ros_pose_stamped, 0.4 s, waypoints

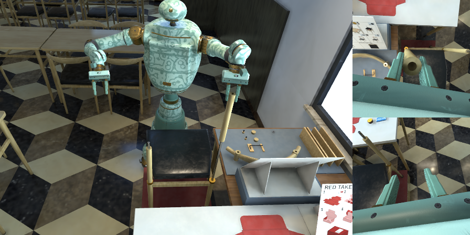R 537 -287 1164, 68 31 -66, 41 -91 0, 51. L 628 418 1333, 35 3 -94, 8 -100 0, 29. Base. Camera 1576 346 1976, -75 -14 -65, -22 97 5
right_pose: {position: {x: 0.5365, y: -0.2874, z: 1.1635}, orientation: {x: -0.890, y: -0.194, z: -0.403, w: 0.086}}
right_gripper: {position: 0.0513}
left_pose: {position: {x: 0.6285, y: 0.4175, z: 1.3332}, orientation: {x: -0.983, y: -0.042, z: -0.179, w: 0.009}}
left_gripper: {position: 0.0294}
base: {forward: 0.0000, left: 0.0000, turn_left: 0.000}

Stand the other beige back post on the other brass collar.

right_pose: {position: {x: 0.5363, y: -0.2875, z: 1.1636}, orientation: {x: -0.890, y: -0.194, z: -0.403, w: 0.086}}
left_pose: {position: {x: 0.6309, y: 0.4173, z: 1.3251}, orientation: {x: -0.983, y: -0.042, z: -0.179, w: 0.010}}
left_gripper: {position: 0.0000}
